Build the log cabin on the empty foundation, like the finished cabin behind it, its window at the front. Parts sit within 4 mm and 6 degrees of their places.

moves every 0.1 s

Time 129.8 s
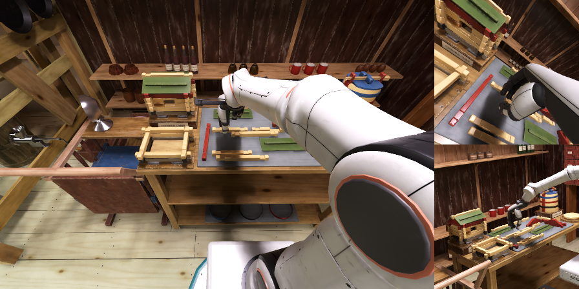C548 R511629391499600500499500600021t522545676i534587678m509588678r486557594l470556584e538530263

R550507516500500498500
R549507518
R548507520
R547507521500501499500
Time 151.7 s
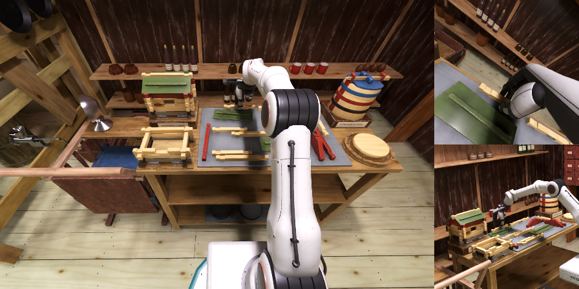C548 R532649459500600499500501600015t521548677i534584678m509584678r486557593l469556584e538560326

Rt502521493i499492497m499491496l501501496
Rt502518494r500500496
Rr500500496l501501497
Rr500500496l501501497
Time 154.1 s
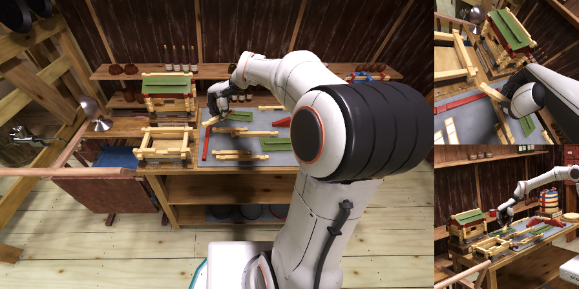C548 R501627406501600500438501578013t522550676i533584678m509584677r485561579l469560572e535534285

R466495471499481501500
R464495473498481501500
R462494475498480501500
R460494478499480501500
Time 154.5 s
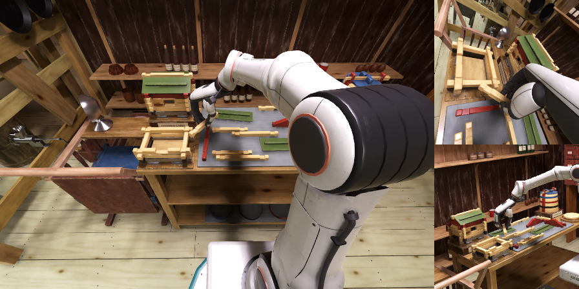C548 R487625396501600499420501561013t522550676i533584678m509584677r485561579l469560572e534533282

R459495481499481501500
R458495483499481501500
R457495485499481501500
R456495487499481501500
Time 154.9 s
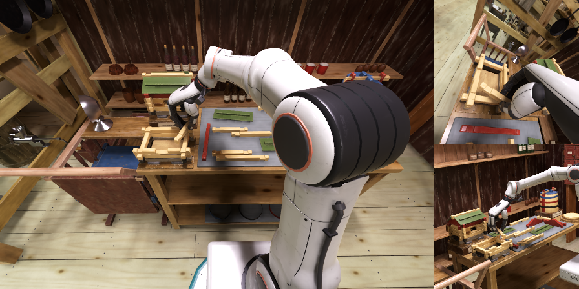C548 R467623387501600499405501532013t522550676i533584678m509584677r485561579l469560572e530534286

R453495488499481502500
R450495489499483502500
R448495490499486501500t501517495m500492497
R447496492500488501500
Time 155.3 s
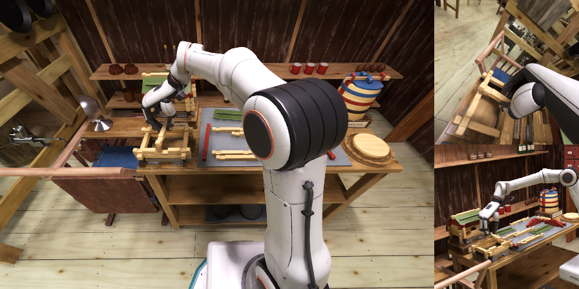C548 R448621383501600499400501509013t522550676i533584678m509584677r485561579l469560572e522539295

R450500493500492502500
R456505494500496502500
R470511496500498501500
R485513497
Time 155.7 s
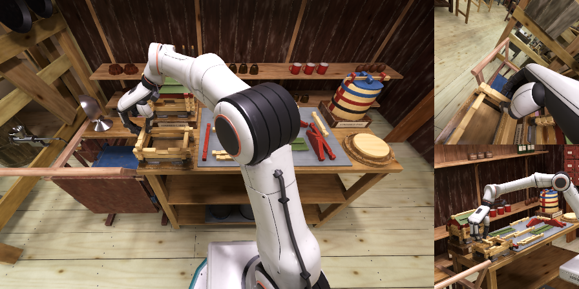C548 R427623381502600499400502498013t521550676i533584678m509584678r485561579l469560572e513544301

R495509499
hold
hold
R501499499
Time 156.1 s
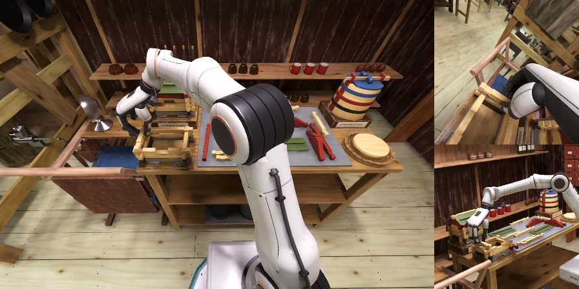C548 R425625380501600499400501498013t521550676i533584678m509584678r485561579l469560572e512545301

hold
hold
hold
R502499499
hold
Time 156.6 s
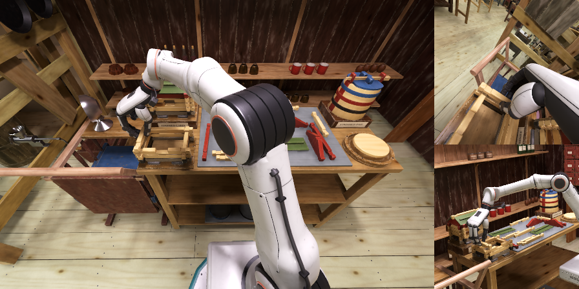C548 R425626380500600499400500498013t521550676i533584678m509584678r485561579l469560572e513544301

hold
hold
R501502499
R501505499
R500507499500501501500
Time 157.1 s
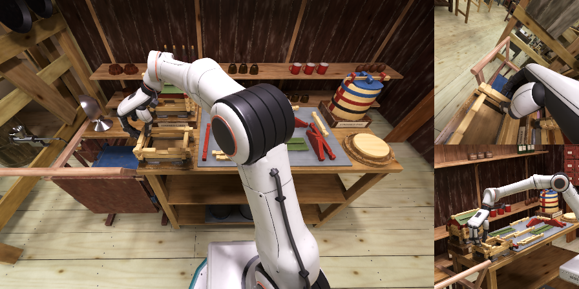C548 R425628380500600499400500498013t521550676i533584678m509584678r485561579l469560572e512545301

R500508499
R501507499
R502506499
R501503499
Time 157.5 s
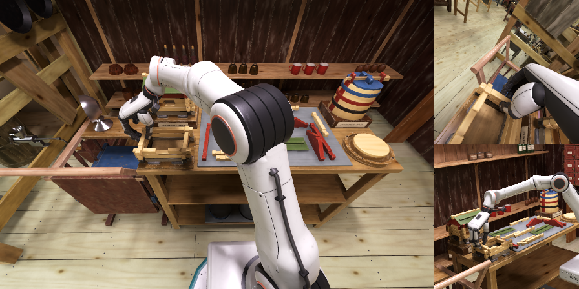C548 R425631380500600499400500499013t521550676i533584678m509584678r485561579l469560572e512545301

hold
hold
R501499499500499499500t501508498i499495499m499496499
Rt500501500i500500501m500499500
Rt500499500i500501500m500501500
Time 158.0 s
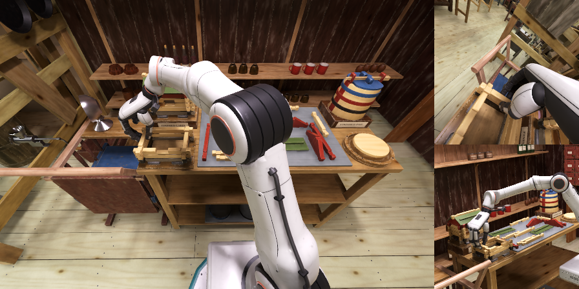C548 R425631380500600499400500498014t522549677i533585678m509584678r485561579l469560572e512545302

R501500499t500499500i500502500m500502500
Rt500499499i500502499m500503499
Rt500498500i500503500m500503500
Rt500495500i500504500m500504500r500498505l501498504
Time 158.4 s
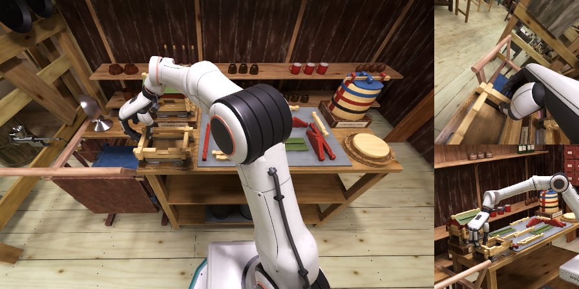C548 R425631380501600499400501498019t521547676i533587678m509587677r485561579l469560572e512545302

Rl500498504
Rr501496506l501497508
R501497499t500502500i500497500m500498500r500498511l501497509
R501488499t500505499i500497499r500499508l501498507
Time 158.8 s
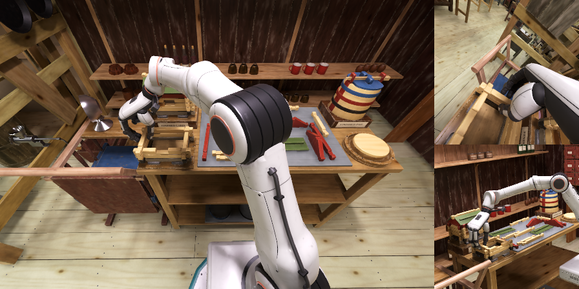C548 R425631380501600499400501498025t521543676i533590678m509590678r486556588l469556581e512545302

R504479499t500502500i500498500r500501506l501500504
R517476499500502500500t500504499i500498499m500499499r500501501
R531480499500505500500t501509498i500495499m500496498r500501497l501501497
R541489499500510500500t500501500i500499500m500499500r499500500l501500500
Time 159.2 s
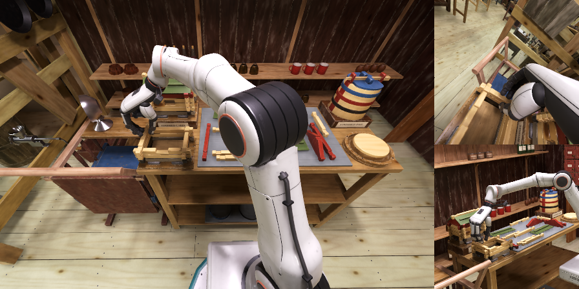C548 R432622380500600499400500502015t522549675i533585677m509587677r486558592l470556584e517541298

R543498498500514500500t500504499i500498500m500497500r500500498l500500498
R540503498500517500500t499494502i500503501m500502502r500500503l500499502
R534504498500518499500r500500502
R529503498500518499500
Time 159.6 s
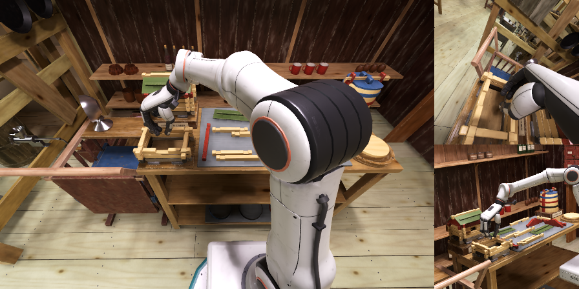C548 R448623380500600499403500526018t521548676i533586678m509587678r486557593l470555584e526535287

R528503498501518499500
R527502498501517499500
R528502499500517499500
R528503499500518499500
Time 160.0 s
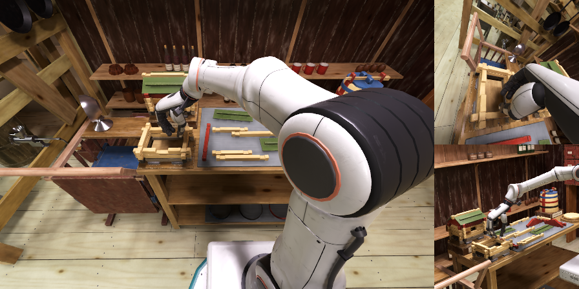C548 R460625379500600499414500551020t521546677i533587678m509587678r486557594l470555585e531532277

R528503498500518499500
R527503498501517499500
R527503499501517499500
R527503499500517499500
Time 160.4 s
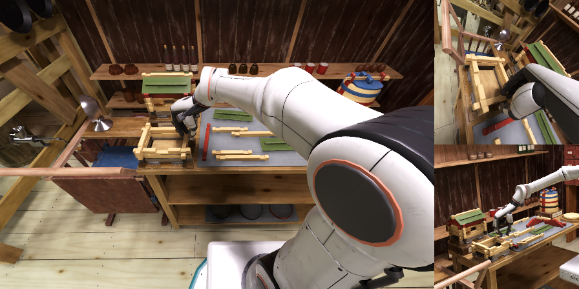C548 R472627379499600499431500572020t521546677i533587678m509587678r486557594l470555585e535530268

R527502499500517499500
R528503499501518498500
R528503499501518498500
R527503499500517499500
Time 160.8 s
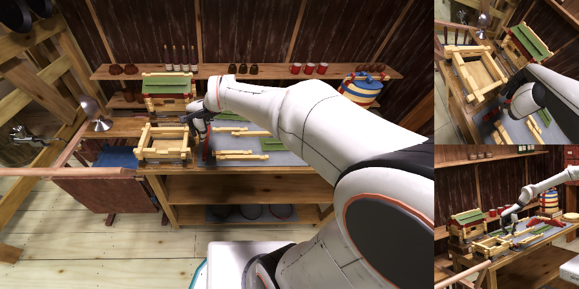C548 R484628378500600500453500588020t521546677i533587678m509587678r486557594l470555585e538530260

R528503499500517499500
R528504499500518498500
R529503499500518498500
R534504499500518499500
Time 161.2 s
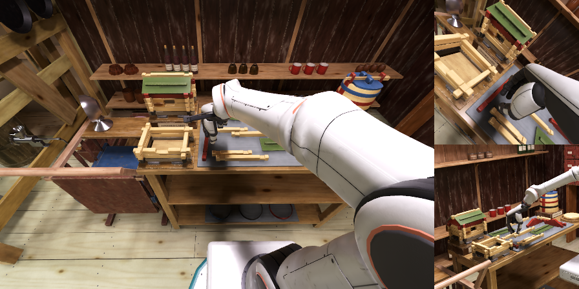C548 R496630378500600499479500598020t521546677i533587678m509587678r486557594l470555585e540530255

R539506499500517499500
R541511499500513498500
R539514499500509498500
R527517499
